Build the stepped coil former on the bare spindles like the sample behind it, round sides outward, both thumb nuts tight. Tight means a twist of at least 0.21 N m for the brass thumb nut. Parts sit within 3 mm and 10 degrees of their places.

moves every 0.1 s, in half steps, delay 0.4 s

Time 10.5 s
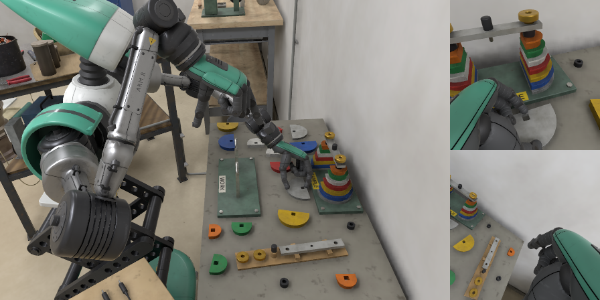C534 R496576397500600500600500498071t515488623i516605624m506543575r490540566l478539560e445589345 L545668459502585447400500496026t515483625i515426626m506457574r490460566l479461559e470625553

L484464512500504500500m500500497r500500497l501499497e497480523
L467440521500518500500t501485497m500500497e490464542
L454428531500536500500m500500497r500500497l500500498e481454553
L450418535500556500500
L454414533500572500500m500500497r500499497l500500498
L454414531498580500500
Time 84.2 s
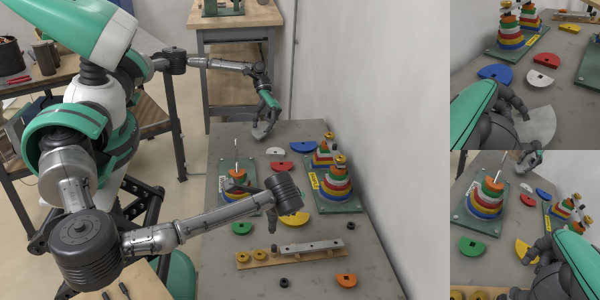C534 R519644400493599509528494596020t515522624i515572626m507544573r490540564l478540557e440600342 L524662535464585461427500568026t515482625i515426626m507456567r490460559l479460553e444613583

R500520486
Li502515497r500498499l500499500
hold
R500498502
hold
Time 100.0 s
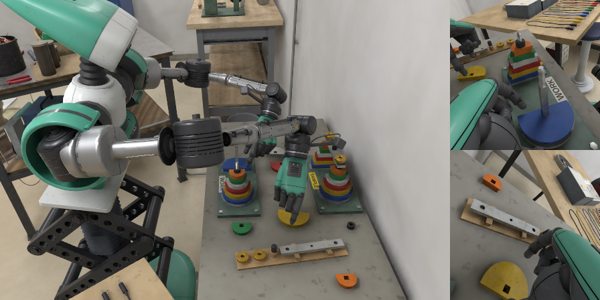C534 R535660424493600501476500403043t515507624i515586625m507544574r490540566l478539560e482588398 L511658484455589493495505600040t515491624i515416626m507455562r490457556l478458551e468618561

L560480552502424500500l500500502
L558484553504424499500r500500502l500500502
L558488553504424499500r500500502
L558498553504424499500
L558512553502424502500r500500502l500500501
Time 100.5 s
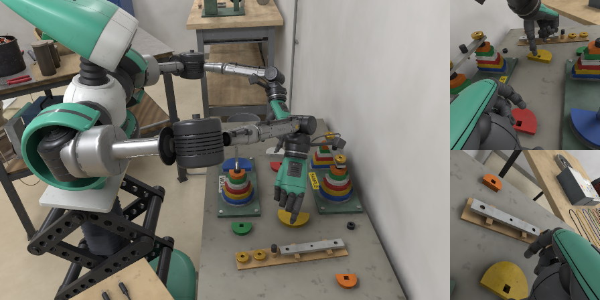C534 R535660424493600501476500403043t515507624i515586625m507544574r490540566l478539560e482588398 L530652495466590472440503580040t516491624i515416626m507457573r490459562l479460557e462613569

L551528545502428502500
L541540535502434502500
L527542522502446502500r500501501e500498500
L514536514502460502500
L507522507502476502500
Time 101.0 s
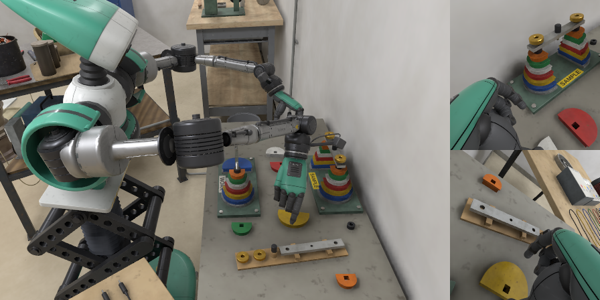C534 R535660424493600501476500403043t515507624i515586625m507544574r490540566l478539560e482588397 L546652508491591459403501524040t516491624i515416626m507457574r490459565l478461559e454609577

L502512502502488500500
hold
hold
hold
R500512500
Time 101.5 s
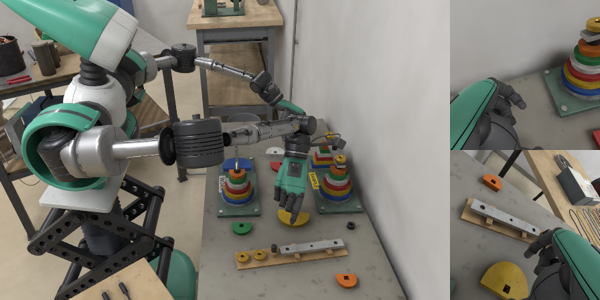C534 R535660424493600501476500403043t515507624i515586625m507544574r490540566l478539560e482588398 L552660513505591459401500489040t516491624i515416626m507457574r490460566l478461560e454609577

R500524500
R500530500
R500528500t500502500i500497500
R500524500t500504500i500495500
R500518500t500504500i500495500e501504506
Rt500504500i500495500
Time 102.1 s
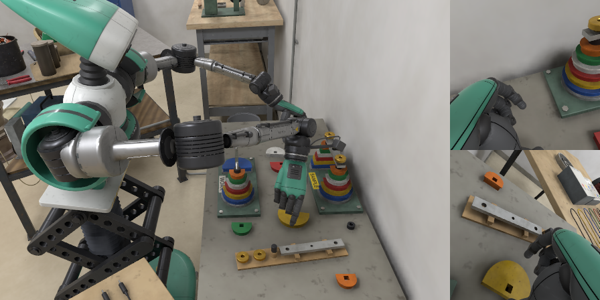C534 R535662424493600501476500403043t515507624i515586625m507544574r490540566l478539560e482590398 L552661513506591460401501487040t516491624i515416626m507457574r490460566l478461560e454609577

Rt500504500i500495500
Ri500495500
Rt500504500i500495500
Rt500502500i500497500
R498496502t500507499i500493499m500500498r500500498l501500498
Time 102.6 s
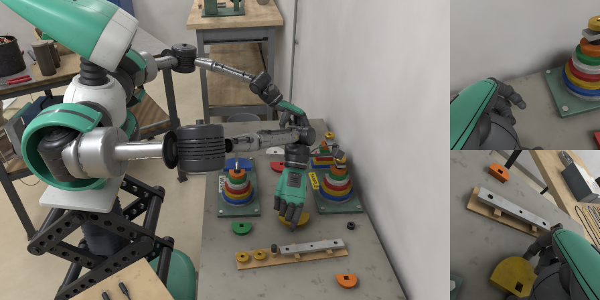C534 R535668424493600501476500403036t515511624i515580625m507544574r490540566l478539560e482592399 L552661513506591460401500487040t516491624i515416626m507457574r490460566l478461560e454609577

R493484509t501512498i501489498m500500497r500500497l501500497
R489468520500496500500t501513498i501488498
R479452535500482500500t501514498i502487498m500500497r500500497l501500497
R470442547500466502500i501487498m500500497r500500497
R470440547500446502500m500500497l501500497
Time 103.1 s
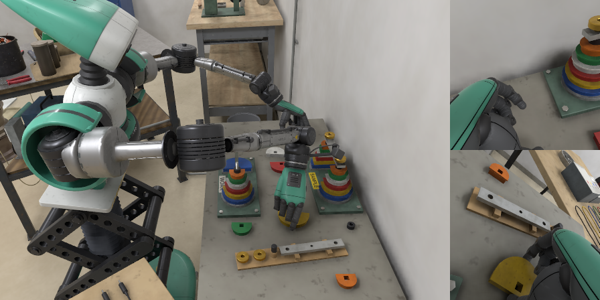C534 R535668424493600502476500403032t515513624i515577625m507544574r490540565l479539560e482592399 L552661513506591460401500487040t516491624i515416626m507457574r490460566l478461560e454609577

R476444542500432500500m500500497r500500497e484442484
R477450538500424500500
R477454538500422502500m500500497r500501497l500500498
R477458538500422502500
R477458538500422500500m500500497l500501498e477464469
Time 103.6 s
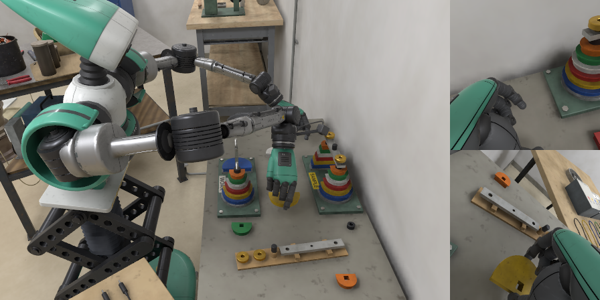C534 R530656433493600500499500400029t515515624i515575625m507544569r490540561l479539555e481583397 L552661513506591460401500487040t516491624i515416626m507457574r490460566l478461560e454609577

R477460540500422500500e476464469
R475462540500422500500m500501498r499501499l500501499e475470467
R474462542500422500500
R472464542500422502500
R474468542500422502500t500514498r500502499l500501499
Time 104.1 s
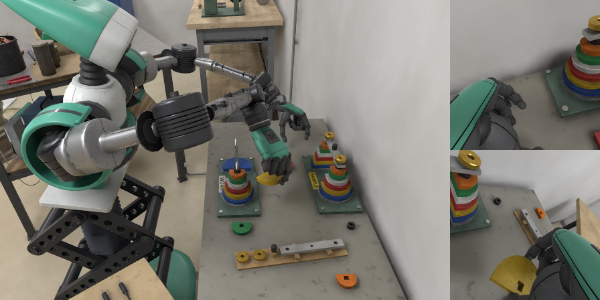C534 R524644443495600495564500423029t515515624i515575625m507544565r491541557l479539552e475572390 L552661513506591460401500487040t516491624i515416626m507457574r490460566l478461560e454609577

R474468544502422500500e478496461
R472470544502422500500e479498463
R472470544500422502500e483504466
R470474547500422502500e490512471
R472476548502422502500e495516477
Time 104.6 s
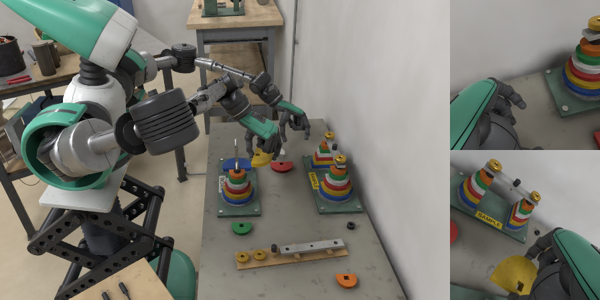C534 R517635453499600493599500484030t515515624i515575625m507545563r490542556l479540551e470567381 L552661513506591460401500487040t516491624i515416626m507457574r490460566l478461560e454609577

R470482549502422500500
R470486549502422500500
R470494549500422502500
R470502549500424502500
R472514546502424502500e527542518
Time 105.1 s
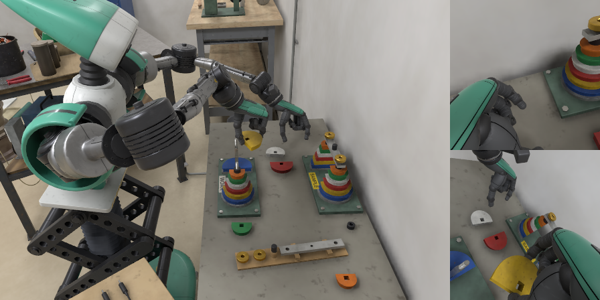C534 R510627465504600494585500552030t515515624i515575625m507545563r490543556l478541551e466568373 L552660513506591460401501487040t516491624i515416626m507457574r490460566l478461560e454609577

R476522542502428502500e527542520
R484524529502444500500
R488522518500460500500
R495514507500478500500
hold
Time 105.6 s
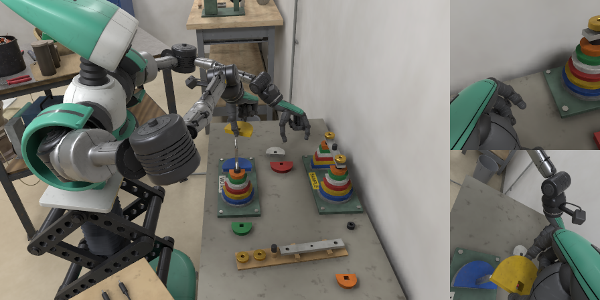C534 R502627478507600497532500595030t515515624i515575625m507545563r490543556l478541551e471577375 L552661513506591460401500487040t516491624i515416626m507457574r490460566l478461560e454609577

hold
hold
R496504501492498501500
R494508501484496500500
R494516501
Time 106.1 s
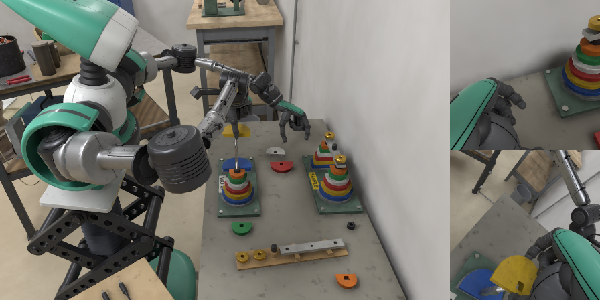C534 R500631482507600500501500600030t515515624i515575625m507545563r490543556l478541551e475584378 L552661513506591460401500487040t516491624i515416626m507457574r490460566l478461560e454609577

R498522500
R500530498498500502500
R502532498499500506500
R502536502501500520500
R506536501501500534500e515538520
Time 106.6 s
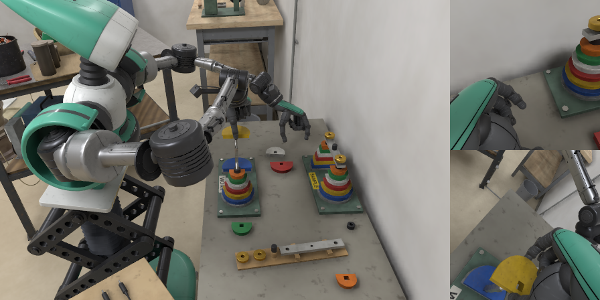C534 R499633482507600493499507600030t515515624i515575625m507545563r490543556l478541551e476582381 L552661513506591460401500487040t516491624i515416626m507457574r490460566l478461560e454609577

R508534501500500542500e516540526
R508532499500500544500
R506534499500500540500
R504538499500500532500
R502550500499500518500
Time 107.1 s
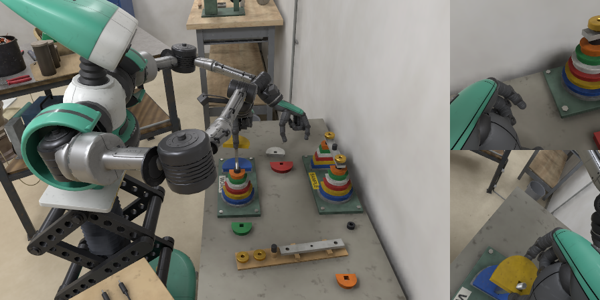C534 R499642482493600493498507600030t515515624i515575625m507545563r490543556l478541551e478589383 L552661513506591460401500487040t516491624i515416626m507457574r490460566l478461560e454609577

R500558500
R500552500e501520504
R500540500t500510499i502490499e500512502
R500520500t500503500i500497500
Rt500499500i500501500
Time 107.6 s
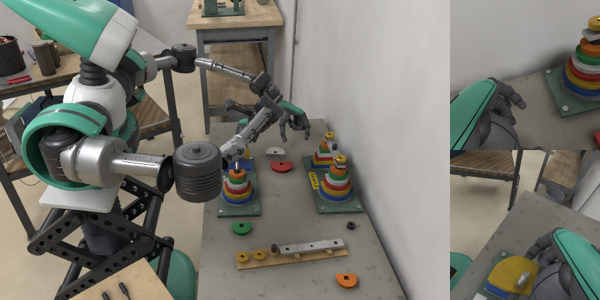C534 R499651482463592492495507600030t515515624i515575625m507545563r490543556l478541551e481600390 L552661513506591460401500487040t516491624i515416626m507457574r490460566l478461560e454609577

Ri499502500
R502506498t500499500i499503500
R512492496t500499500i499504501
R523476495t500499500
R543454488t500494500i500510500m500499504r500499502l500499503
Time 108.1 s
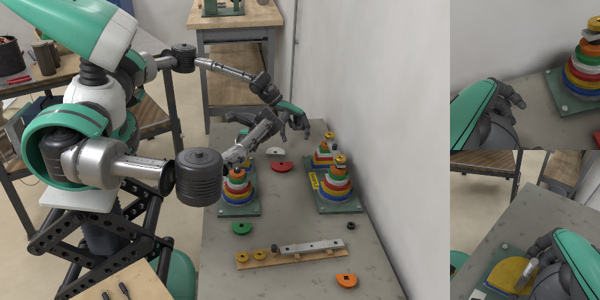C534 R499659482463592493496506600032t515513624i515575625m507545563r490543556l478541551e481603390 L552660513506591460401501487040t516491624i515416626m507457574r490460566l478461560e454609577

R553438476t500495500i500510500m500500506r500498506
R545424459500496498500i501508500m500500506r500499504l501498506e500466498
R527418446500488498500i500502500m500500506r500497504l501499504e496462486 L497500496
R507416430502472498500i500498500m500499505r500498504e493464479 L492500487500496502500
R493422418504456497500i500498500l500500502e493472479 L484500474500490502500
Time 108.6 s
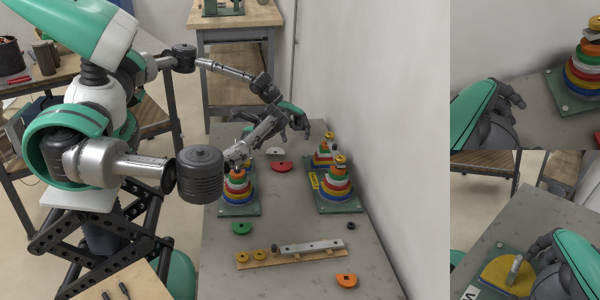C534 R503656482462592492495507600036t515512624i514580626m507545563r490543556l478541551e481602392 L552661513506591460401500487040t516491624i515416626m507457574r490460566l478461560e454609577

R483432403504442497500e488478473 L476494461500474502500
R475446394504436497500m500500501r500500502l500500502e490484473 L471488452500458502500
R472464387504432497500e487488467 L468480446500444500500
R471482381504432497500r500501501l500500502 L468476446502436500500
R471504381504432499500r500501501 L468478444502432500500
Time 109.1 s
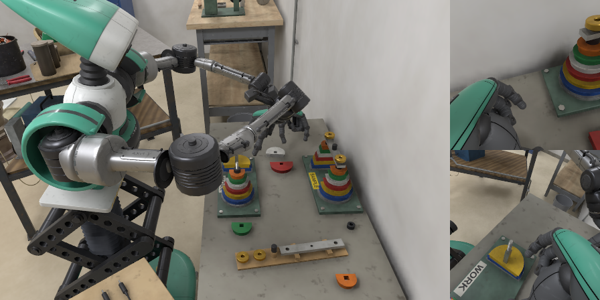C534 R510634466467593487477506597043t515507624i515587625m507544573r490539563l479539557e480594388 L550661511506591460401500484040t516491624i515416626m507457574r490460566l478461560e455609577

R472526383504432501500e477504453 L468484442502432500500
R475550392504430501500e474486455 L467498440500432502500
R479568404504432501500e472470461 L470510444500434502500
R481578424504440501500e480474474 L473520451502440502500
R486578445504448501500e491476491 L479524463502450502500
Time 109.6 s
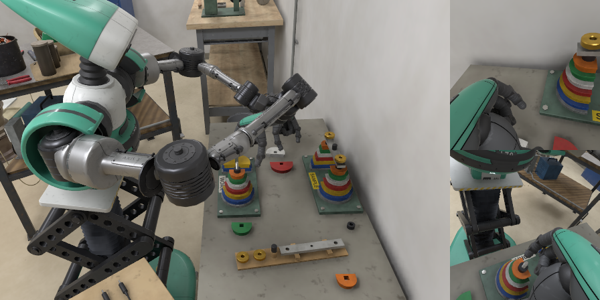C534 R505627436482595476427504569043t515507624i515587625m507544574r490540566l478539560e476592377 L544656498525591468421500439040t516491624i515416626m507457574r490460566l478461560e464611568

R489564467502460502500e496478501 L487520476500464502500
R493544481500472500500e501484506 L492516485500478500500
R497524492500484500500e501492504 L495508493500490500500
hold
hold
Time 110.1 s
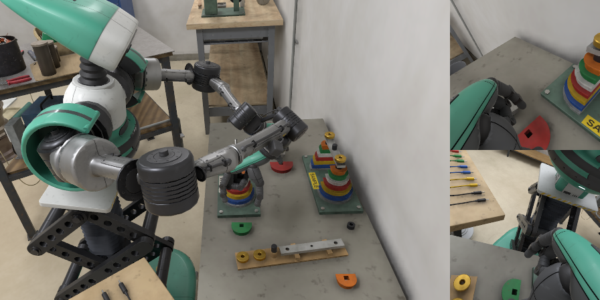C534 R501643414495596474402500520043t515507624i515587625m507544574r490540566l478539560e470587369 L537658485538591486465500406040t516491624i515416626m507457574r490460566l478461560e477616546

hold
hold
hold
L502500502
hold
hold
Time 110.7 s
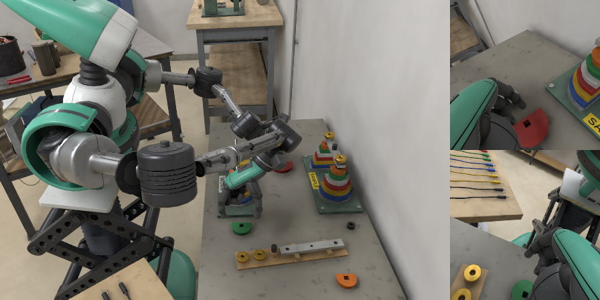C534 R500650411498597474400500506043t515507624i515587625m507544574r490540566l478539560e470585370 L536661483539591489474500403040t516491624i515416626m507457574r490460566l478461560e478618541

hold
L498512502500498500500
L497524505
L497530505
L499528504t500497500i500502500
L500522502t500495500i500504500
L500516500
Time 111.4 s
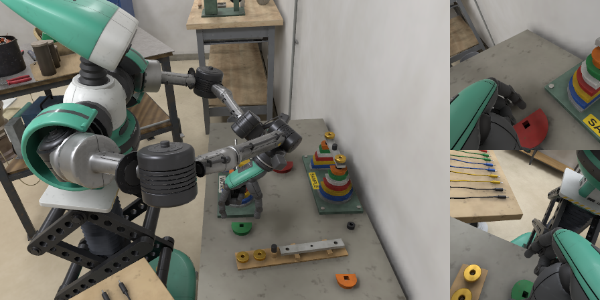C534 R500650411498597474400500507043t515507624i515587625m507544574r490540566l478539560e470585370 L536661483539591490475500403040t516491624i515416626m507457574r490460566l478461560e478619541

L500508498t500496500i500504500
Lt499496500i500505500
hold
Lt500496500i500505500
Lt500501500i500502500
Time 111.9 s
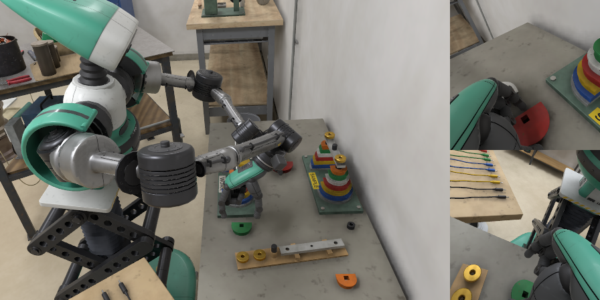C534 R500650411498597474400500507043t515507624i515587625m507544574r490540566l478539560e470585370 L536668484539591490475500403034t516487624i515419626m507457574r490460566l478461560e477622541

L498498500t500496500i500505499
L498482500t501491499i501510498m500500497r500500497l501500498e505486503
L498462500500504500500t501486498i501513498
L496444501500518500500m500500497r500500497l501500497
L494434503500536500500t501486498i501513498m500500497r500500497
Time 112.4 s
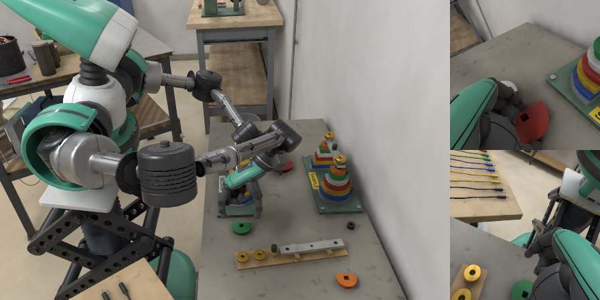C534 R500650411498597474400500507043t515507624i515587625m507544574r490540566l478539560e470585370 L536668484539591490475500403029t515484624i515422626m507457574r490460566l478461560e477622541

L493436505500556500500i501513498m500500497r500500497l500500498
L491444505500570500500m500500497r500500497l500500498e469460583
L487452506500576500500m500500497r500500497l500500498e458462589
L482456504500578500500e449468586
L478458503498580500500t501487498m500500497r500499497l500499498e443476581
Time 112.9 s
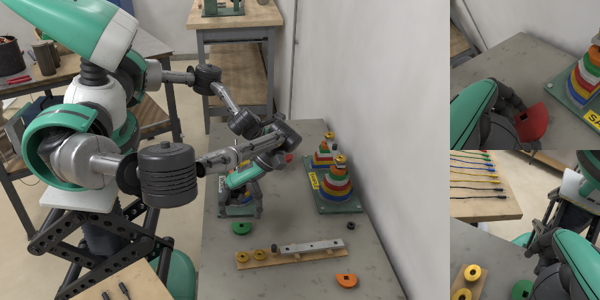C534 R500650411498597474400500507043t515507624i515587625m507544574r490540566l478539560e470585369 L535658484538591485463500407025t515482624i515425625m507457570r490460563l479461557e477617546

L474462502498580500500e441480573
L470466500498578500500e444482560
L468468500498578500500m500499498r499499499l500499498e448484550
L468466500498578498500e457484538
L468468500498578500500
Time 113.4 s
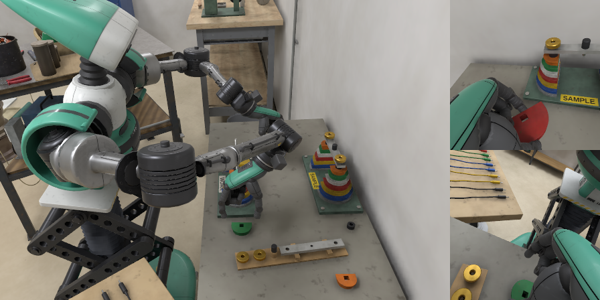C534 R500650411498597474400500507043t515507624i515587625m507544574r490540566l478539560e470585370 L531646484520592465413500451025t515482624i515426625m507457566r491460559l479460554e466608567

L469466498498578500500t500487498r500499499
L471466496498580500500
L471466496498580500500
L469466496498580500500
L467468496498578500500
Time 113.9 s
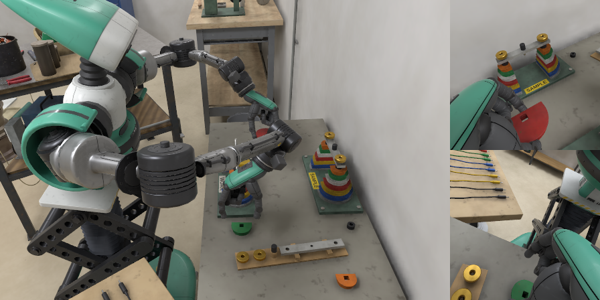C534 R500650411498597474400500507043t515507624i515587625m507544574r490540566l478539560e470585369 L522638484492592461402500519026t515481624i515426625m507456563r490459557l478459551e454604578

L465470495500578500500
L463478493500580500500e543502458
L459490494500580502500e544500454
L463508495500578502500e543506450
L469524496500574500500e541512448
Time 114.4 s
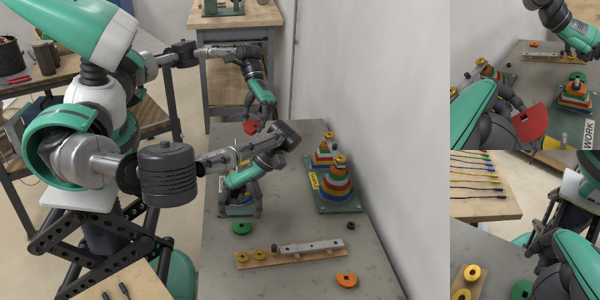C534 R500650411498597474400500507043t515507624i515587625m507544574r490540566l478539560e470585369 L513629484469592475437500578026t514481624i515426625m507456563r490458556l478459551e458605575

L481526497500560500500
L490522497500542500500
L494514499500522500500
hold
hold
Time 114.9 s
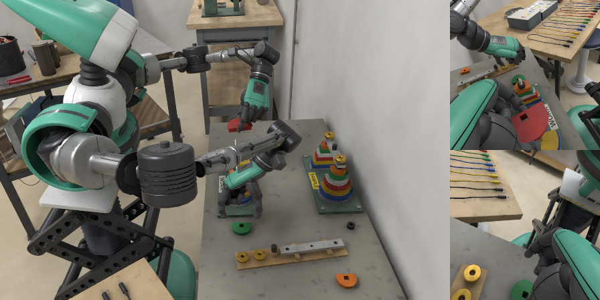C534 R500650411498597474400500507043t515507624i515587625m507544574r490540566l478539560e470585370 L504628483459591498496500600026t514481624i515426625m507456563r490458556l478459551e469606563

L500498500
L500498500500498500500
R498504502 L500502498490490501500
R499510508 L498508498482482502500
R500518514 L496516501486486502500
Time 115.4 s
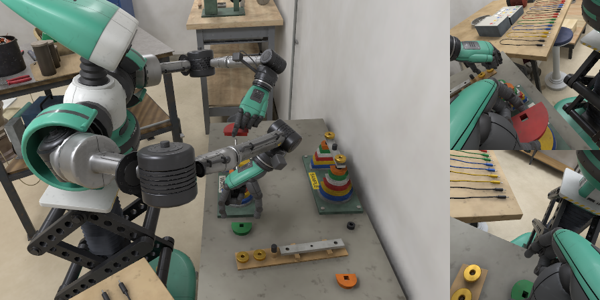C534 R500650411498597474400500507043t515507624i515587625m507544574r490540566l478539560e470585370 L501632483460591508522500598026t514481624i515426625m507456563r490458556l478459551e472608559

R501522520 L498522500
R499528520 L500532498
R499530520 L502540498
R500526518 L500546500
R500518516 L500548500e492514503
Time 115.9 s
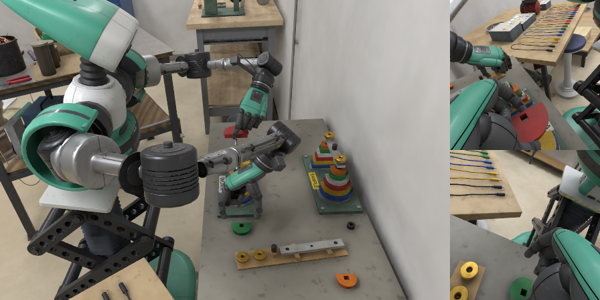C534 R500652413498597474400500507043t515507624i515587625m507544574r490540566l478539560e471586371 L501634482459591497513509599026t514481624i515426625m507456563r490458556l478459551e469611563

R500512512 L498558500e492516503
R499508506 L500566500e492520501
L500558500
R500500500 L500542500t501491499i501510499r500499500
Lt500497500i500503500
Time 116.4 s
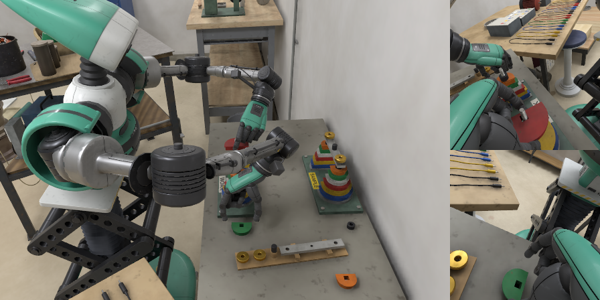C534 R500659418498597474400500507043t515507624i515587625m507544574r490540566l478539560e474589374 L501646482459591497513509599026t514481624i515426625m507456563r490458556l478459551e467615563

L500504500498498500500t500501500i500499500r500501500
R500500500 Lt499502500r500501500
L502500500t499503500i500499500
L512488500t499503500i500498500
L529474502500500500500t499503500
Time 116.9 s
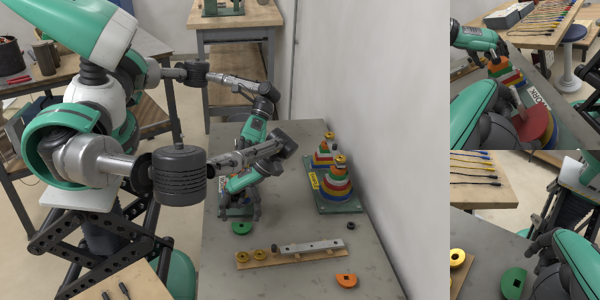C534 R500660419498597474400500507043t515507624i515587625m507544574r490540566l478539560e474590375 L501656482459591498513509599026t515481624i515425626m507456563r490458556l478459551e466619563

L559466516502502498500t499505500i500496500m500501504r500501502l500501502
L584472537503502495500t500504500m500501507r500501506l500502505
L599490561505502493500m500501509r500501505l500501504e531472463
L599510575507502491500t501501500e529474462
L591530576509502489500t501500500m499500504r500500502l501500502e526482458
